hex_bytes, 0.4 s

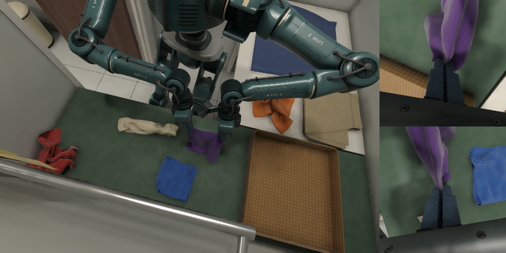R 29 624 230, 21 91 -36, -22 -32 -92, 3. L 157 624 200, 8 94 -33, 23 30 92, 2. Base. Camera 1530, 4 93 36, 100 -5 0

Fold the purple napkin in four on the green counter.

8167667EB800800800F2D7F788E7E2800800800FFF800800800
